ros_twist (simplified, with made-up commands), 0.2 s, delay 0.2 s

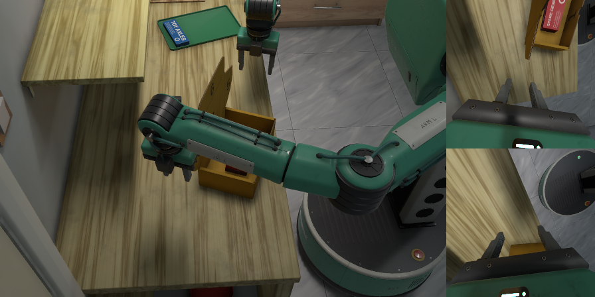R 501 -122 134, 1 1 -100, -95 30 0, 74. L 734 287 197, -7 -11 -99, -92 39 2, 40. Base. Camera 686 908 1048, -6 -63 -78, -100 8 0

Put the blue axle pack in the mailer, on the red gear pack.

right_twist: {linear: {x: 0.141, y: -0.255, z: -0.023}, angular: {x: -0.01, y: 0.03, z: 0.49}}
right_gripper: {position: 0.077}
left_twist: {linear: {x: 0.000, y: -0.002, z: 0.000}, angular: {x: 0.00, y: 0.00, z: 0.00}}
left_gripper: {position: 0.040}
cmd_vel: {linear: {x: 0.000, y: 0.000}, angular: {z: 0.00}}
